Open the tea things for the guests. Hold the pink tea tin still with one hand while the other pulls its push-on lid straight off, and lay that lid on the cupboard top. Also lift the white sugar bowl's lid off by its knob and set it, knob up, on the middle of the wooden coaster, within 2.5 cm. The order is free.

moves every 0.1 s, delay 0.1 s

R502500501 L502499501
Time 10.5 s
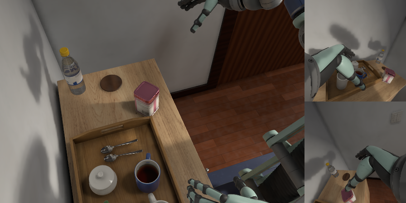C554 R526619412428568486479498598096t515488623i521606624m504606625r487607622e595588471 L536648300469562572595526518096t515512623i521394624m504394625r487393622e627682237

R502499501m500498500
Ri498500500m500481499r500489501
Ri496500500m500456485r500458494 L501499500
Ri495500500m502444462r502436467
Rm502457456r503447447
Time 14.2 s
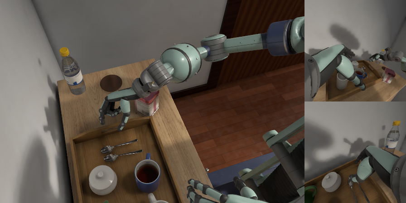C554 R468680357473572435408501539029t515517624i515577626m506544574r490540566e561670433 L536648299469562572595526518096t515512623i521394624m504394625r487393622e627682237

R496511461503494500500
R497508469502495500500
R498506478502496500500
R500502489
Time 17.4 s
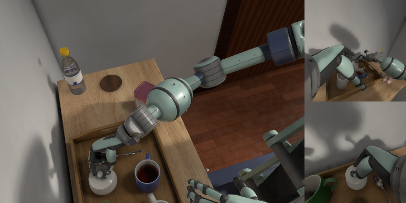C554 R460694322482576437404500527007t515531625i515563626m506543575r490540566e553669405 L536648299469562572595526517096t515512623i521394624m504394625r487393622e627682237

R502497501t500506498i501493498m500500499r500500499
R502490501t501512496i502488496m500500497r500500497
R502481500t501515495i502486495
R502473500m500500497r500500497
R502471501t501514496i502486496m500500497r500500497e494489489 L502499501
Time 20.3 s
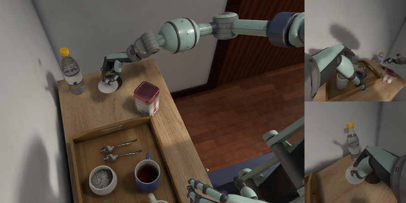C554 R457693416461576448420500560006t515532624i516560625m506545563r490543556e575662459 L536648300469562572595526517096t515512623i521394624m504394625r487393622e627682237

R501520540500505500500
R501526525500504500500
R501528511500503501500
R502524503
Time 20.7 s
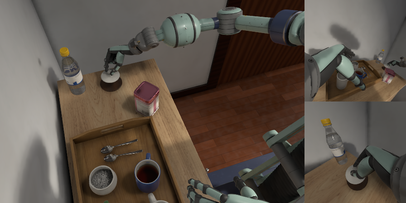C554 R456701433457576450425500566006t515532624i516560625m506545563r490543556e579661463 L536648300469562572595526517096t515512623i521394624m504394625r487393622e627682237

R502517501500501500500
R502508500
hold
hold
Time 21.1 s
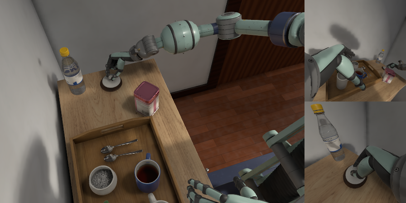C554 R456709434456575451425500567006t515532624i516560625m506545563r490543556e579664461 L536648300469562572595526517096t515512623i521394624m504394625r487393622e627682237

hold
Re493511486
Re494517482
Re494519480
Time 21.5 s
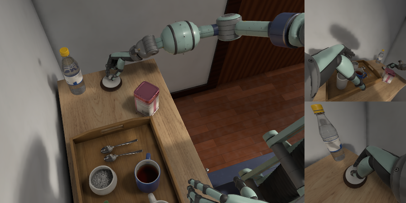C554 R456709434456576451425500567006t515532624i516560625m506545563r490543556e579666460 L536648300469562572595526517096t515512623i521394624m504394625r487393622e627682237

Re494519478
Re494519477
Re493518476
Re492518476
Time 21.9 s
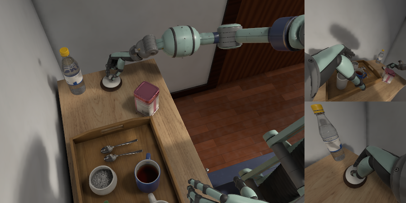C554 R456709434456576451426500567006t515532624i516560625m506545563r490543556e580673455 L536648300469562572595526517096t515512623i521394624m504394625r487393622e627682237

Re492513479
hold
hold
hold
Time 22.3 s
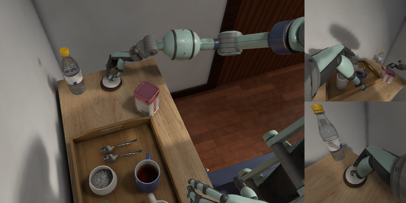C554 R456709434456576451426500567006t515532624i516560625m506545563r490543556e581678451 L536648300469562572595526517096t515512623i521394624m504394625r487393622e627682237

R502501500t501512497i502489497 L498504512502498500500
R502502500t501505499i501496499 L494509524503497499500
Rt500499500i500501500 L490514535504496498500
R502500501 L488516541505494498500
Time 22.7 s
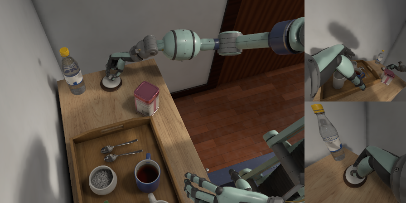C554 R456709434456575451426500567006t516532624i516561626m506545563r490543556e581678451 L534651306468560573595525521096t515512623i521394624m504394625r487393622e625685241

R502492501t499499500 L488518545506494499500
R503481502500499500500t500499500i499500500 L488518546507494499500
R504466503t500497500i500502500 L488518545506494498500e489512538
R506457503500498500500t500494500i500507500m500500502r500499503 L488517545506494498500e487502524
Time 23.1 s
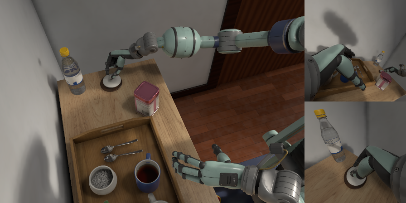C554 R457704434457576451425500566008t515530624i515562625m506545563r490543556e581677452 L528659326463554576593519532096t515512623i521394624m504394625r487393622e620694259

R511452500t500491500i500510500m500499507r500498506 L488518545506493499500e484496515
R518453495501498499500t500489500i500512500m500499505r500498508 L488518544506493499500e482493513
R530464488501497499500t500488500i500512500m500500506r500498506 L488518544506494498500e484496522
R540475482501496499500t500488500i500511500m500500506r500499504e511499509 L488517545506494498500e490502537
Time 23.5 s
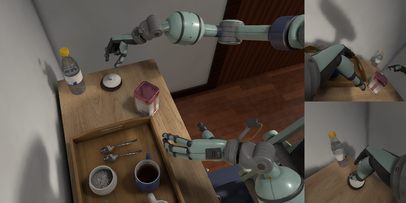C554 R462684433459577451423500564024t515520624i515574625m506544568r490541562e581670458 L522667345457548576590513543096t515512623i521394624m504394625r487393622e615694269

R546488478501496499500t500488500i500511500r500500503e515505507 L489518546506494498500e494505544
R546496476500497499500t500488500i500511500e516507506 L489518545506494498500e489498535
R546500475500497499500t500488500i500511500e515508504 L488519543506494499500e482490523
R546501475500497499500t500489500i500511500e514509502 L486520540506495499500e478484517
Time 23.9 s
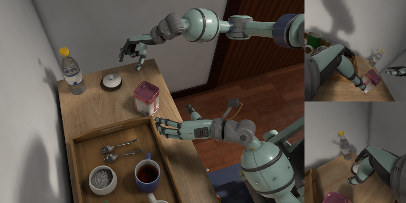C554 R481679422462578450420500560045t515506625i515588626m506544574r490540566e591670465 L516675366451542577586506551096t515512623i521394624m504394625r487393622e612695286

R542502477500498499500t500489500i500511500 L488520533504496499500e479483513
R536502481500498499500t500489499i500511499 L490519526503497499500e481483511
R529502486500498499500t500491498i500508498 L492517519e484485507
R523501490500498500500 L494514512501499500500e486487504
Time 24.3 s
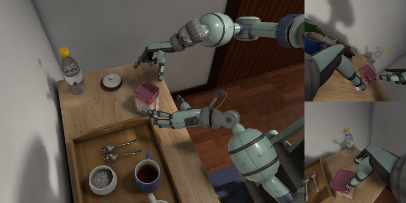C554 R498680412464578449418500558067t515491624i515602625m506544574r490541566e600673467 L511684379448538576583501556096t515512623i521394624m504394625r487393622e604690292

R513500495i500503499 L497508505e490491501
R505500499 L500502502e494495500
R502500501500500499500 Le496497500
hold
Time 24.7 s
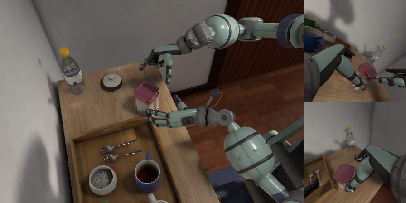C554 R502680410465578449418500557071t515488623i515605624m506544574r490541566e604675468 L509687382447538576582501557096t515512623i521394624m504394625r487393622e601687293

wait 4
L502499500
hold
hold
L502499501
hold
hold
hold
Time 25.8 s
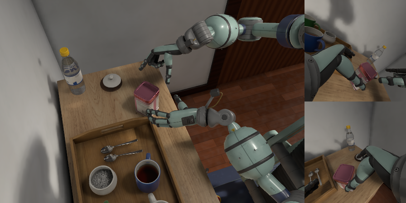C554 R502680410465579449418500557072t515488623i515605624m506544574r490541566e603675468 L509687382447538576582501557096t515512623i521394624m504394625r487393622e601687293

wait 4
R497504494t500505501i500499500 L496504508e492491506
R493508487i500496501 L491509516500499500500e485484512
R490511485t500510503i500494502r500500499 L488511520e482479516
R490514484501500501500t500501501i499500500r500499500 L486513520e482477518
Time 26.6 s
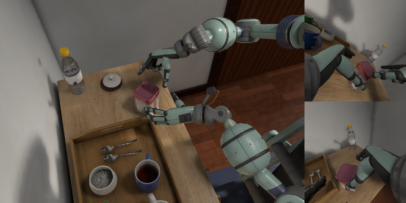C554 R499683406465579449418500557065t515492624i515599626m506544574r490541566e601675466 L506689386446538576582501558096t515512623i521394624m504394625r487393622e599684296

R492515487i500503499 L487512519e484477520
R496515491 L490511516e488480520
R499513496499500500500 L492509513e491484519
R500511498r500501500 L494507510e494488517
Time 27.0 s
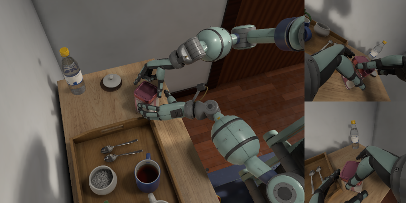C554 R496690401465579450418499557064t515493625i515599626m506544574r490540566e597679461 L501695394446537576582501558096t515512623i521394624m504394625r487393622e593676304

L498503505e496492510
R501501501
hold
R502499501 L502499500
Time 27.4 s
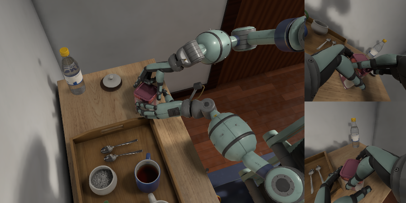C554 R495692400465579449418500557064t515492624i515598626m506544574r490541566e598681460 L499696396446538576582501558096t515512623i521394624m504394625r487393622e592673307

Lt500499501i500501501m500502500r500502500
L501500502t500496501i500505501m500505500r500505500
L500501502r500505500
L500500501500499500500t500494501i500506501m500505500r500505500
Lt500493501i500506500m500505500r500505500
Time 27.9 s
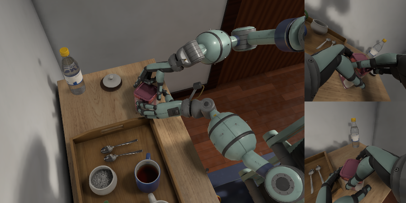C554 R495692400465579449418500557064t515492624i515598626m506544574r490541566e598681460 L499697397447538576582501558096t515509624i521399625m504398625r488398622e592673308

Lm500505500r500505500
Lt500495500i500504500m500505500r500505500
Li500505500m500505500r500505500
L502499500t500497500i500506500m500505500r500505500
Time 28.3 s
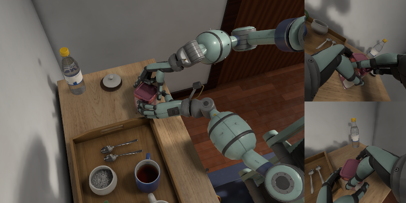C554 R495692400465579449418500557064t515492624i515598626m506544574r490541566e598681460 L498697397446538575581501558083t515502625i521405625m504404625r488403622e592673309

Rt500502500i500501499 Lt500496500i500500501m500505500r500505500
Rt500504500i500499499 Lt500496500i500498500m500505500r500505500
Rt500504500 Lm500505500r500505500
Rt500504500i500501499 Lt500502500i500498500m500501500r500505500
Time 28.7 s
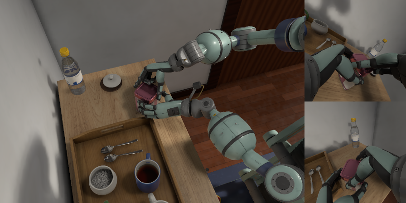C554 R495692401465579449418500557060t515495625i515596627m506544574r490541566e598681460 L498697397446538575581501558075t515498625i521406626m504409625r488410622e592673309

Rt500504500i500507498 Lt500486500i500506501m500504500r500501500
Rt500510502i500497501r500500499 Lt502465497i499519501m500509499
Rt501526501i501480502m500500497r500500497 Lt504447488i499530499m500515498
Rt502540498i502463500 Lt504449487i499529498m500518497
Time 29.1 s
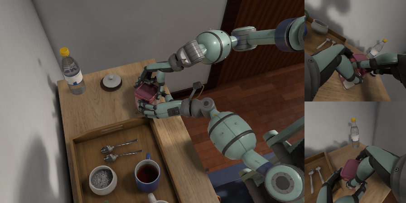C554 R495692400465579449418500557057t515498625i515596627m506544574r490541566e598681460 L499697397446538575581501558071t515495625i521408626m504410625r488412622e592673309

Rt502541496i502463499m500500497r500500497 Lt504449486i500531497m500520497r500503500
Rt501542496i501464499m500500497r500500497 Li500532497r500509500
Rm500500497 L501500500
Rm500500497r500500497 L501503500
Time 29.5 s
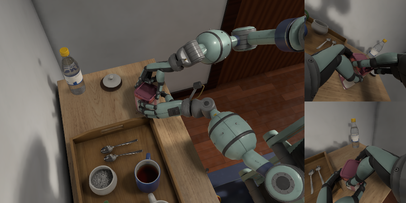C554 R495692401465579449418499557053t516500625i516592627m506544570r490541562e598681460 L499697397446538575581501558069t515493625i521408626m504410625r488413622e592673309

Rm500500497r500501497 L501505500
L501508500
Rm500500497r500501497 L500510500
R501499501 L500511500
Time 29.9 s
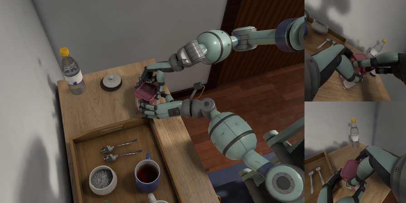C554 R495692400464579450418499557053t515500625i515592627m506544566r490541559e598681460 L499697397445537575581502558069t517493625i522408626m504410625r488414622e593674309

R501497501i502465499m500500497r500501498 L500512500
R500496501 Lt501448485i498530497m500518497r500508499
R501494501
R501491502
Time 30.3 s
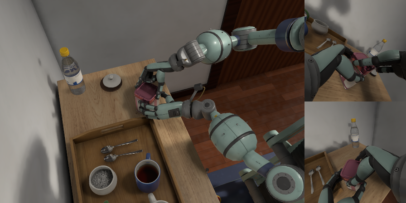C554 R495691400465579450418499557053t514500625i515592627m506544563r490542556e597681460 L499698397445537575581503558068t520493625i523408626m505411625r488414622e593674309

R501488502 Lr500506500
R501487502t505541496i501465498m500501500
R500491501
Lr500508500
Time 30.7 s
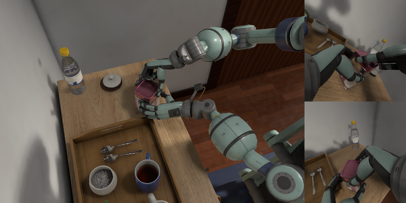C554 R496688401465579450418499557053t515500625i516591628m506544563r490543556e596679461 L499698397445537575581503558068t521493625i523408626m505411625r488414621e593674309

hold
hold
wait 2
R499502502t501540496
R498503503
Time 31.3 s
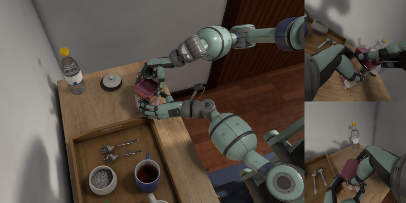C554 R496686400465579449418499557052t517501625i514591627m506545563r490543556e595679461 L499698397445537575581503558068t521493625i523408626m505411625r488414622e593674309

hold
hold
R500484505 L500507500t499454488i497528498m499516498r500507500
R500471512t500533498i503471500e485489501 L501504500t499478498i499512501m500507500r500503500
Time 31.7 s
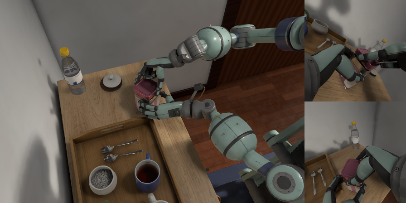C554 R495687401465579449418499557052t516502625i514592627m506545563r490543556e595679461 L499698397445537575581503558068t521493625i523408626m505411625r488414622e593674309

R500480530t499527499i502477501e498488509 L501502500t501500500i501500500m500500501r501500500
R500498546t499524499i502481501e513489515 L501500500t500501500i500499500m500499500r500499500
R501509553t500521500i501483501e521493515 L502499501
R501516551t501519500i501484501e519498509 Lt500499500i499499500m500499499r499499500
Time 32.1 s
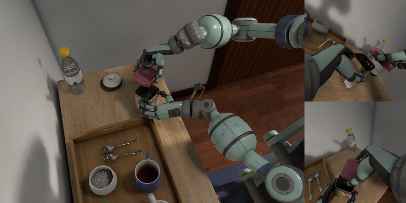C554 R495680412465579449418500557052t514502625i516592627m506545563r490543556e599673467 L499698397445538575581502558073t521496625i524407626m505409626r488413622e593674309

R501530540t501517501i500486502e515506501 Lt500501500i500498500m500498500r500498500
R501542527t501516501e511512495 Lt499504500i500494500m500494500r500494500
R501548515t501515501i499486502e506516490 Lt497510499i499493500m499492500r500491500
R502549506500501500500t502515501i500486502 Lt496511499i498491498m499490500r500489500
